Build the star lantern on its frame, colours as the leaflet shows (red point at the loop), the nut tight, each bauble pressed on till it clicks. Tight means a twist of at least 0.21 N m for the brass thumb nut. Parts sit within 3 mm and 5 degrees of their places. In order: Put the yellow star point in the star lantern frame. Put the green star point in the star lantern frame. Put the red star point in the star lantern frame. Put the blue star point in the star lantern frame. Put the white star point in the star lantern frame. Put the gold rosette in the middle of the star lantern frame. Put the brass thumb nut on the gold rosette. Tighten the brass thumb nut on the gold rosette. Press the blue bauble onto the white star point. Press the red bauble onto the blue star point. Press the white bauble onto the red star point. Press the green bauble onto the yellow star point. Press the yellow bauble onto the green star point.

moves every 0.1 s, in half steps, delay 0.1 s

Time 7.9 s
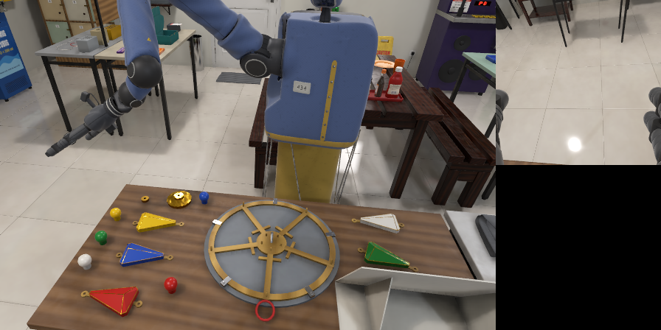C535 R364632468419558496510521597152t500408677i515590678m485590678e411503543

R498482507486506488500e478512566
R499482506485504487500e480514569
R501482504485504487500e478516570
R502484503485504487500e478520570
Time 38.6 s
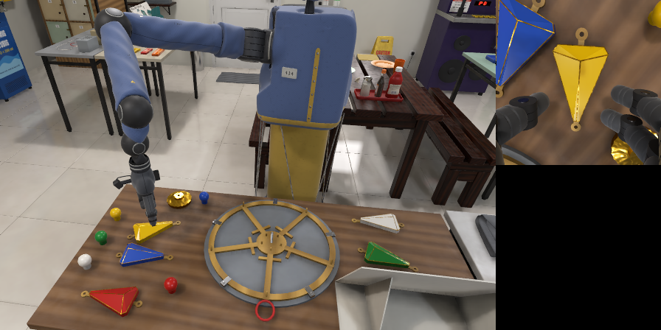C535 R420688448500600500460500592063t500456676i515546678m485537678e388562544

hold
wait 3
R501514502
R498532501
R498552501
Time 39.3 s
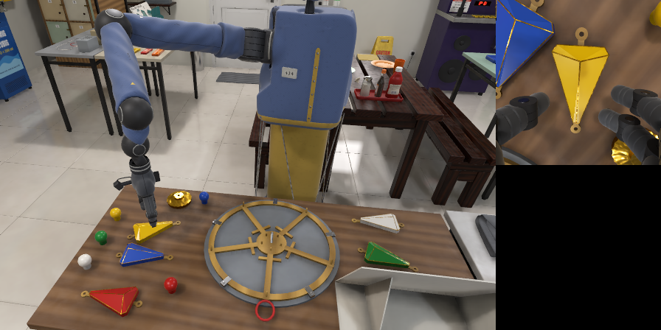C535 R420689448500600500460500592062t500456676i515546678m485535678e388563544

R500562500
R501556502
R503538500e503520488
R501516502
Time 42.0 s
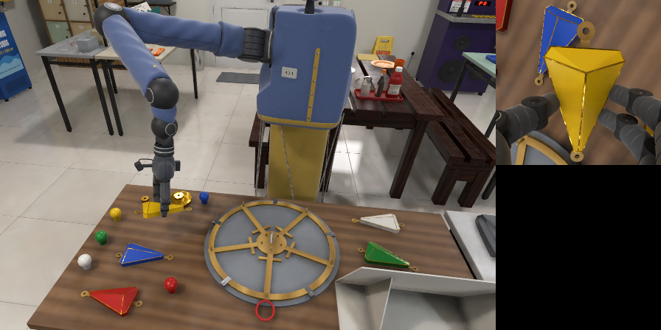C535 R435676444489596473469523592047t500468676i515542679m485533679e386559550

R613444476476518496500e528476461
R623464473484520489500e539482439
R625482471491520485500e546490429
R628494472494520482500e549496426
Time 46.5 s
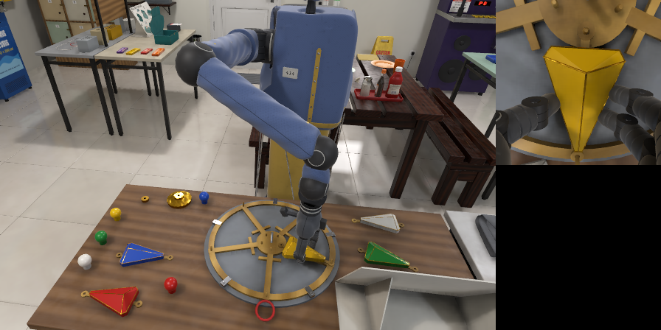C535 R545701417502600503545496589047t500468676i515542679m485534680e465573478

Ri500505500m500505498
Rt500488500i500506500
R503498500t500489500i500504500m500502499
Rt500496500i500501500m500498500
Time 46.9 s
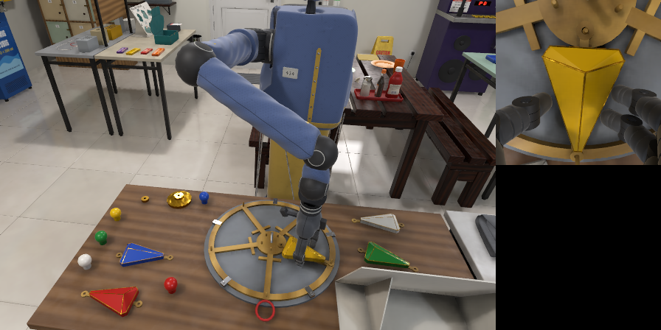C535 R545701417502600503545496589063t500457676i515547679m485538678e465573478

Rt500499500i500499499
Rt500502500
Rt500502500
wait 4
R501500502
hold
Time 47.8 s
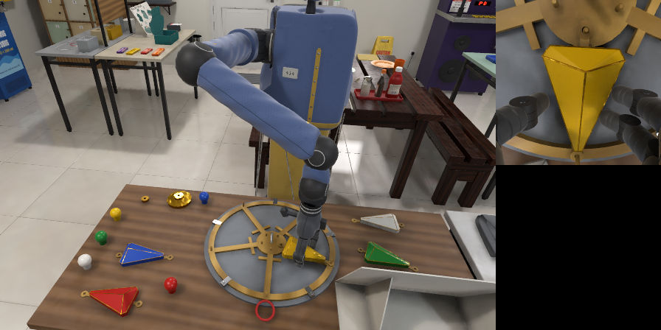C535 R545701417502600503545496589063t500455676i515546678m485535678e465573478

hold
hold
R506482501497500500500
R514466502492500499500
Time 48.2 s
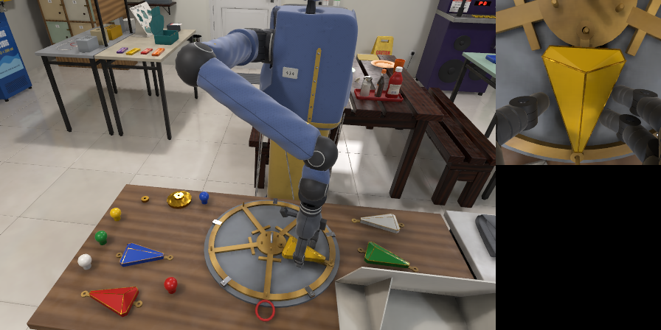C535 R545701417502600503545497589063t500455676i515546678m485535678e465573478

R545462503472500494500
R581466506453502488500e471490512
R606472506445504485500e486498505
R619480506448502485500
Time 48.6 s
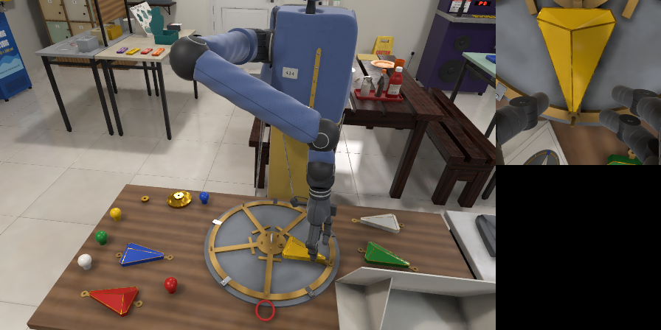C535 R557693417508597478546516587063t500456676i515546678m485535678e461569480

R624488503465500487500
R624490500485500491500
R622490497510502497500e606508470
R619488496528502506500e633512470
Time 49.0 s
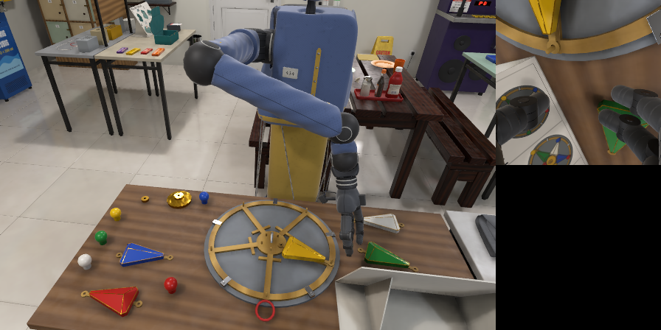C535 R583691416515590460549529583063t500456676i515546678m485535678e471572477

R605486495537500512500e640518475
R582490497538500513500
R570490496537502515500
R560492499530502512500e640500500
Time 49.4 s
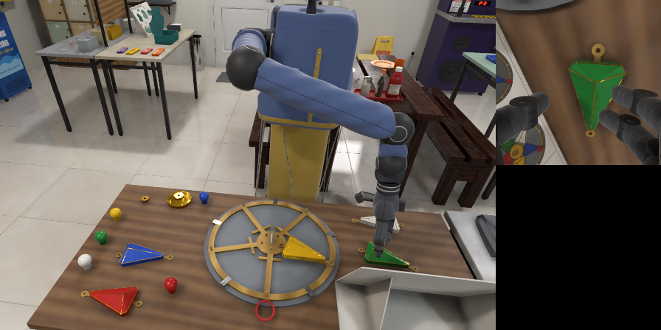C535 R603689415506599486548510587063t500456676i515546678m485535678e500573472

R548492500523500510500e617494507
R526492500512500506500
hold
hold
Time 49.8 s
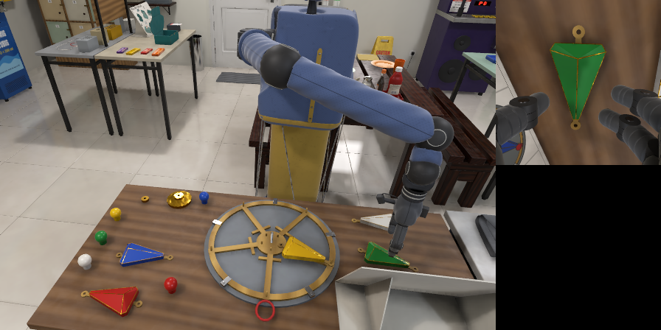C535 R612688415500600500548500588063t500456676i515546678m485535678e524573472

hold
hold
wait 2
R498498501
hold
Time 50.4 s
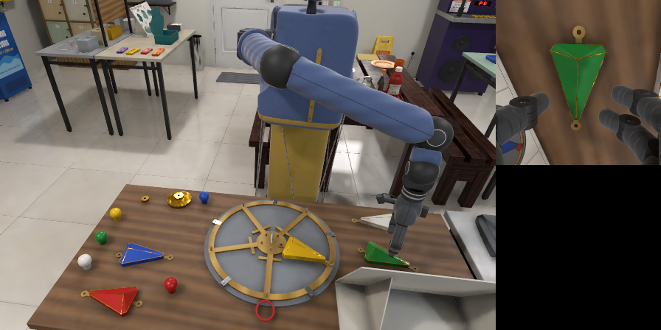C535 R612688415500600500548500588063t500456676i515546678m485535678e524573472

hold
hold
R497514502500498500500
R495534504500496500500
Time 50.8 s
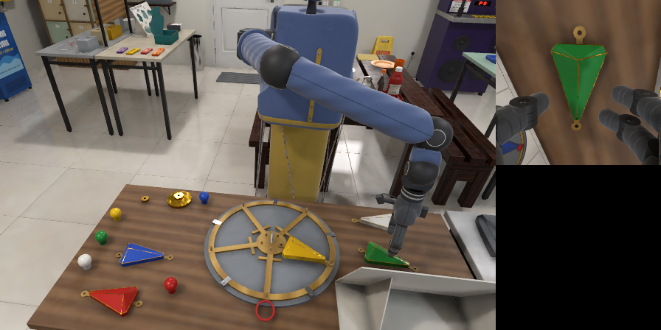C535 R611688415500600500548500588063t500456676i515546678m485535678e524573472

R495552504
R497560502498498501500
R498556504
R500540503500498500500
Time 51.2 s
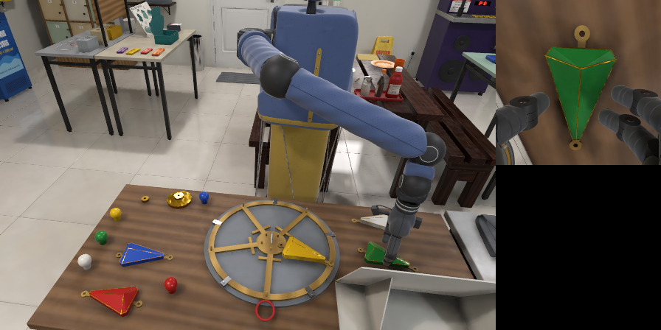C535 R610701415500600500546500589063t500456676i515546678m485535678e524579472

R500518503
hold
hold
hold
hold
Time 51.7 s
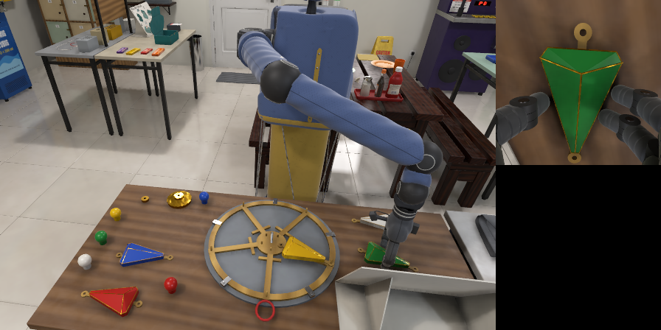C535 R610705415500600501545500589063t500456676i515546678m485535678e524583471

Rt500511500i500491500m500494501
hold
Rt500510500i500491500m500493500
Rt500508500i500491500m500492500
Rt500511499i500491499m500492499
Rt500512499i500490499m500492499
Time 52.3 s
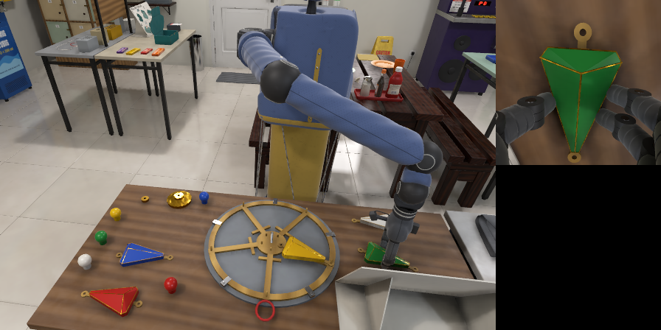C535 R610704415500600500545500589049t500464678i515540679m485530679e524583471

Rt500514497i500488498
Rt500516496
Rt500517496
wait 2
R500482503499502498500
R494458502496504498500
R475426504486514495500
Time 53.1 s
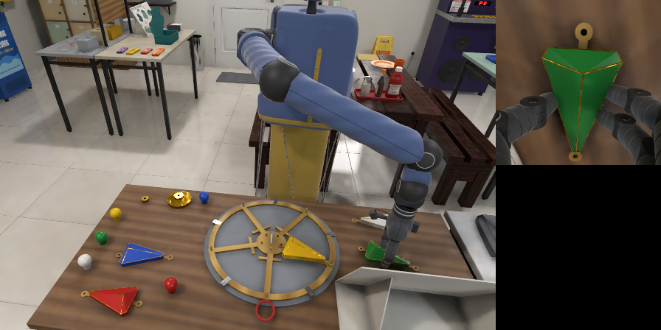C535 R610702415500600500546500589048t500466678i515540679m485531680e523582471

R457404510477524490500e394444501
R445392510472530484500e365438509
R441392513471532479500
R433394512472538477500
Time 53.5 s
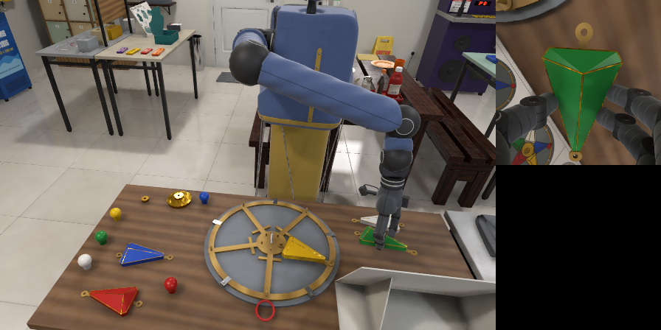C535 R601682416507598481562510578048t500466678i515540679m485531680e503570472

R426398512473544475500
R410414512481552472500e363478536
R396436513489558470500e370494538
R383462513499566473500e380508538
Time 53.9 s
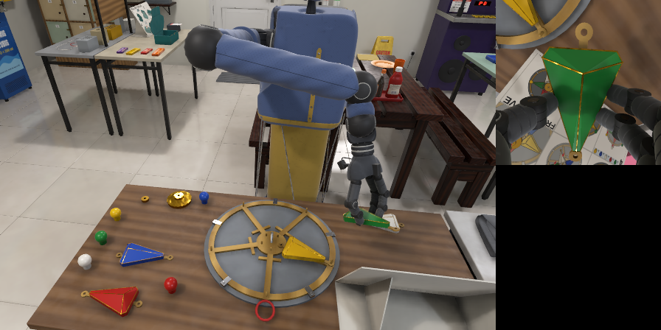C535 R583661418515590459587507548048t500466678i515541679m485531680e472562478

R377486512508570474500e394518537
R375496511510572474500e402512541
R375500511510572474500e411482549
R376500513509572475500e414482552
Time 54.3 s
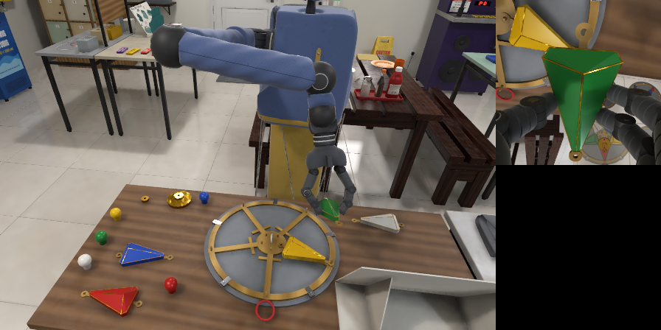C535 R555658421511589456599486497048t500466678i515541679m485531680e447563487

R373498513509572475500e414502552
R373506513512572476500e422498553
R376514510514572476500e431488554
R383530510520570480500e441512541
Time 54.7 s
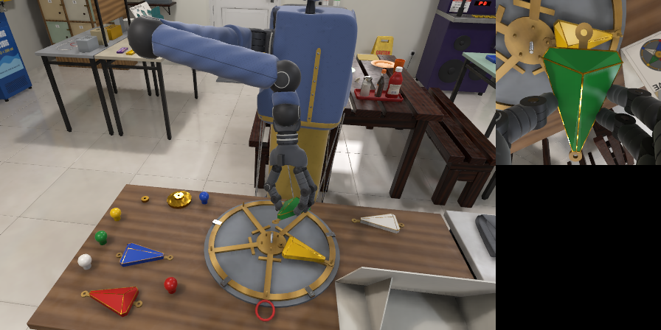C535 R527659424505591458578470445048t500466678i515541679m485531680e429560499

R391552509528566481500e451536528
R402574505537560486500e480518510
R414588504544552491500e514492492
R431590503542544495500e526504478
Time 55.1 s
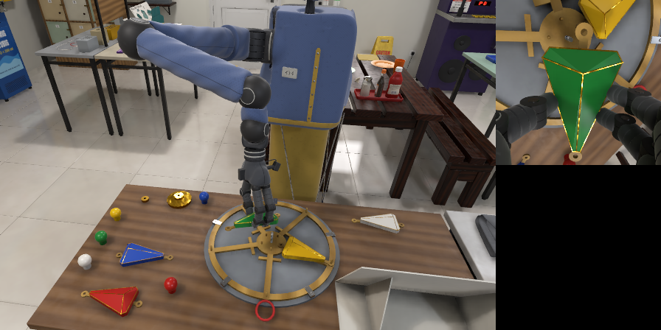C535 R503673425501598479539480410048t500466678i515541679m485531680e419563506

R446586502533534497500e520534474
R466572501520522500500
R487550503508510501500
R498524504
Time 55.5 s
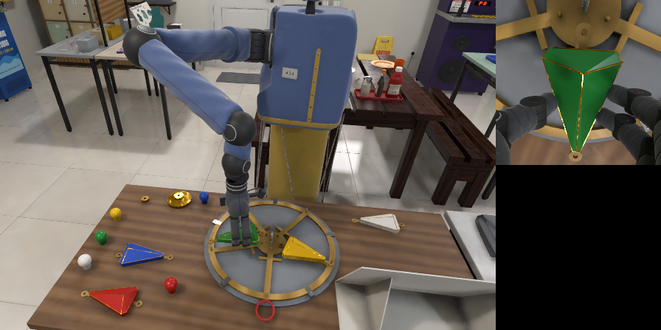C535 R493691426501600500517500401048t500466678i515541679m485531680e423567502

hold
hold
hold
hold
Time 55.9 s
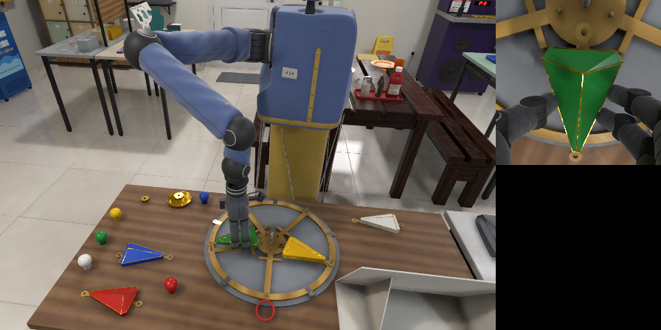C535 R493693426500600500517500401048t500466678i515541679m485531680e423570501

hold
R503498500
R506498501
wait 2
R501496502
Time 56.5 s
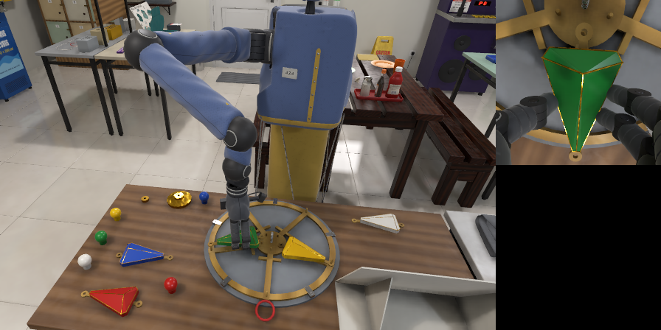C535 R493693426500600500517500401048t500466678i515541679m485531680e424570500

hold
R501498502
R504502502
R504508502
R503514500
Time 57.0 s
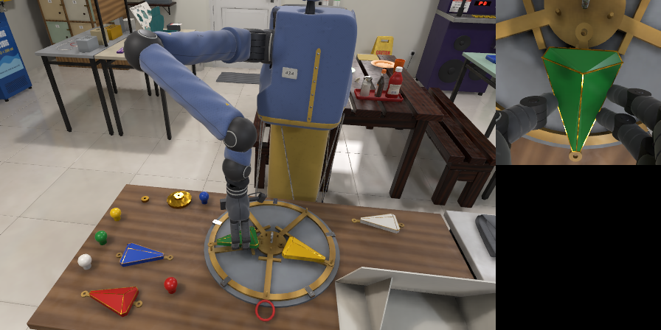C535 R493694426500600500517500401048t500466678i515541679m485531680e424570500

R503514500
hold
hold
hold
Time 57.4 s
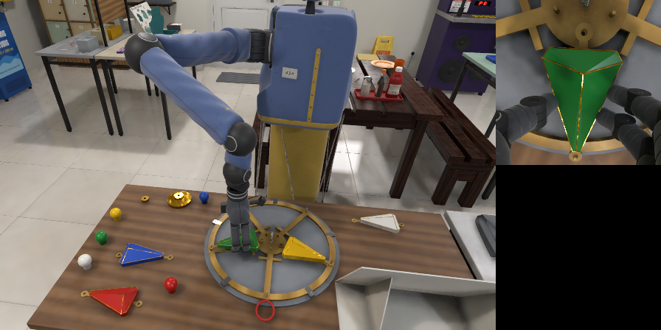C535 R493696426500600500517500401048t500466678i515541679m485531680e424572500

hold
R501500502
R501504502
R501510502
R503516500
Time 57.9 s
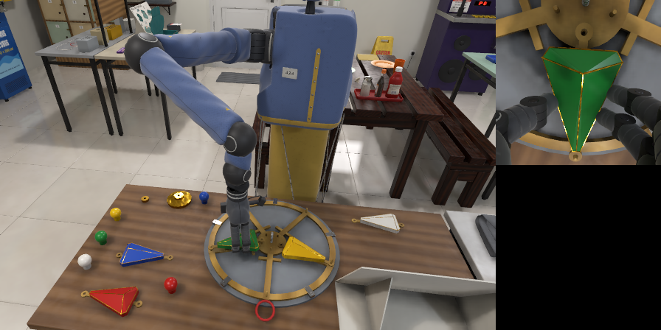C535 R493697426500600500517500401048t500466678i515541679m485531680e424572500

R503514500
R501510502
hold
hold
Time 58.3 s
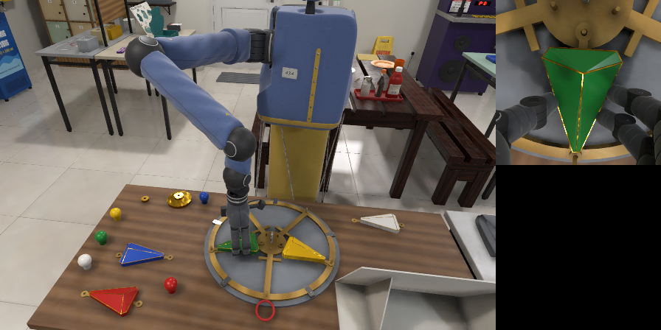C535 R493700426500600500517500401048t500466678i515541679m485531680e424575499

Rt500489500i500505500m500503500
Ri500509500m500505500
Rt500488500i500510500m500506500
Rt500489499i500505500m500503500
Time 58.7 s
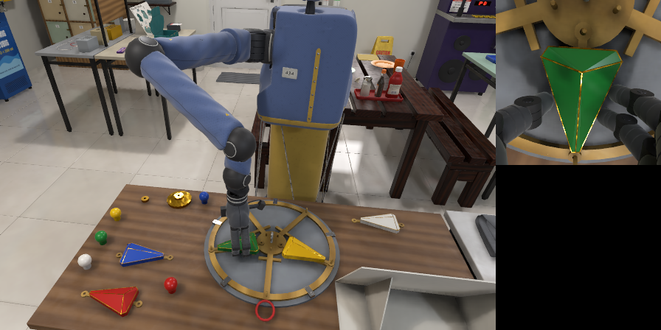C535 R493701426500600500517500401056t500460678i515544679m485533680e424575499

Rt500497499i500500499m500500499
R504498502t500501499i500497499
Rt500504500m500498499
Rt500503500m500499499
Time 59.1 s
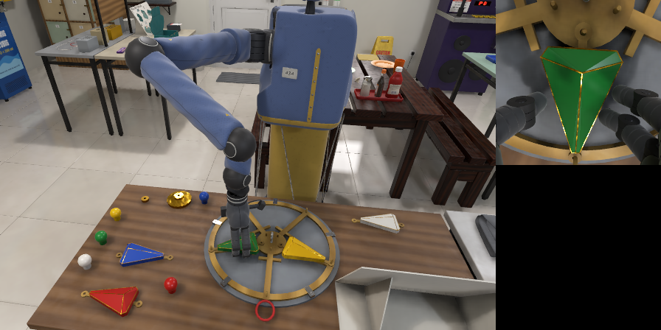C535 R493701426500600500517500401066t500453677i515547678m485535679e424575499

Rt500502500
R501496502
Rt500501500
hold
R501494502
R501478502e503486500
R496460498496500501500
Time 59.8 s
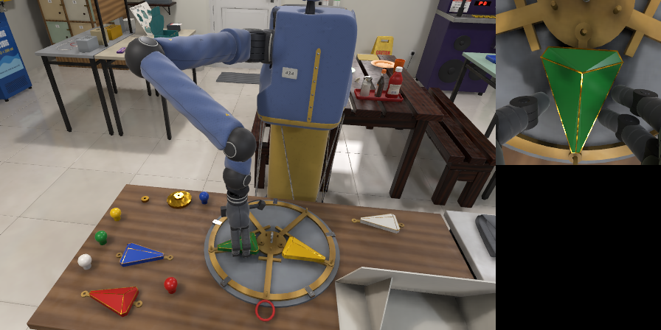C535 R493700426500600500517500401062t500456677i515547678m485534678e424575499

R466450486475504504500
R432450474456510509500
R403462464446512509500e415496579
R389478452448514508500e416512581
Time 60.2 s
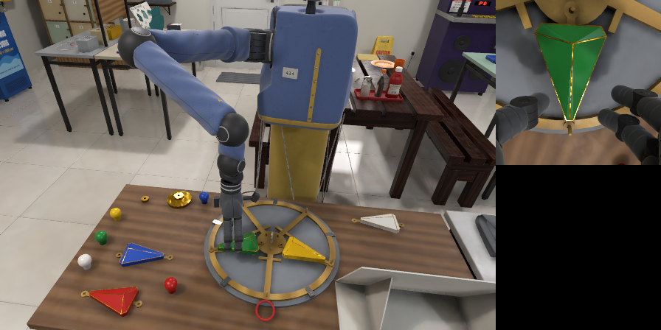C535 R485691422497599483514484402062t500456677i515546678m485534678e415569508

R385488447461514505500e433520567
R383490444475514504500e452520550
R383488441487516503500e467518536
R385486443493516501500e477514526
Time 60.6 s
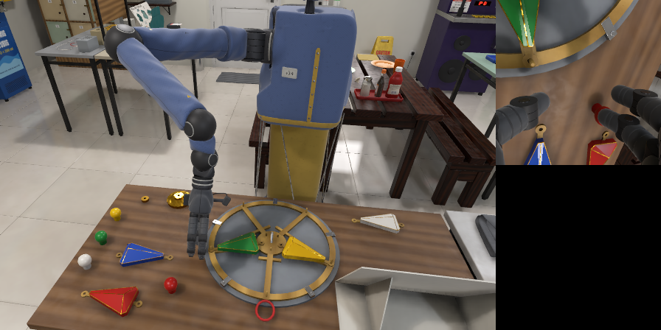C535 R460688410490590457505457410062t500456677i515546678m485534678e401571521

R383484444497514500500e487512513
R384484446502514499500e499508498
R387486443512514493500e517508476
R393488444524514489500e545498447
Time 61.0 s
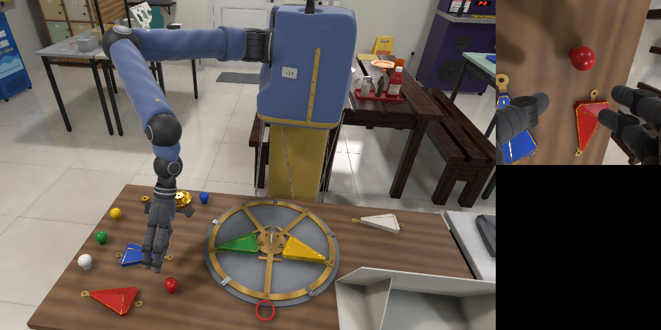C535 R435686398486589457495456410062t500456677i515546678m485534678e399572524

R421488457527510489500e558496435
R451490472524508492500e557500440
R464494483522506493500e564506435
R468494485522504493500e574508429
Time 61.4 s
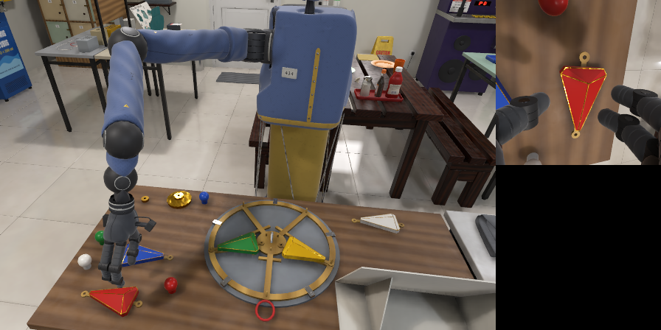C535 R416685388492597476484475405062t500456677i515546678m485534678e409571513

R468496482522504493500e591510422
R468498482522506493500e610526410
R474504482518504494500
R480518488515502496500
